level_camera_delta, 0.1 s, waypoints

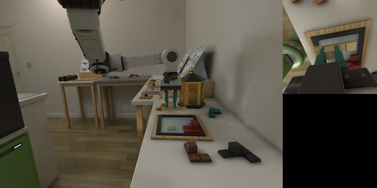R 132 216 710, 0 100 0, 99 0 -15, 26. Base. Camera 296, -1 22 98, 100 5 0

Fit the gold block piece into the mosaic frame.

R500521500500500500474 B500500500
